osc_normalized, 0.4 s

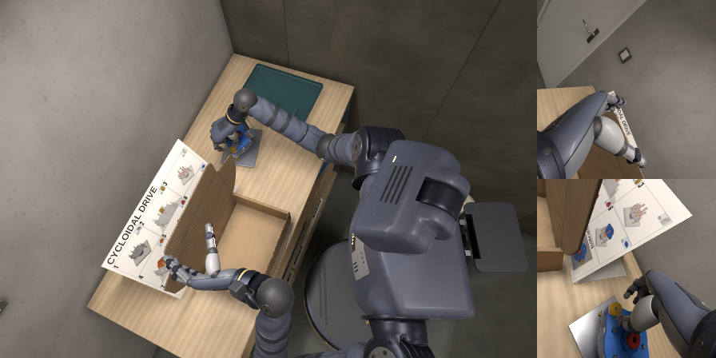R 513 -415 107, 0 0 -100, 94 35 0, 19, tips 13 22 124, 15 69 125, 6 43 74, -10 40 66, -21 39 59. L 493 7 447, 54 -84 -6, -80 -53 27, 96, tips 15 12 123, 21 -106 124, 4 -106 125, -13 -107 122, -28 -104 102. Base. Camera 232 179 1198, 11 -39 -91, -99 -3 -11

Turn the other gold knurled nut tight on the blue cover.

[-0.017, 0.113, -0.001, 0.000, 0.000, 0.000, 0.64, 0.011, 0.008, 0.000, 0.000, 0.000, 0.000, 0.000, 0.000, 0.000, 0.000, 0.000, 0.000, 0.000, 0.000, 0.000, 0.000, 0.000, 0.000, 0.000, 0.000, 0.000, -1.00, 0.000, 0.000, 0.000, 0.000, 0.000, 0.000, 0.000, 0.000, 0.000, 0.000, 0.000, 0.000, 0.000, 0.000, 0.000, 0.000, 0.000, 0.000]
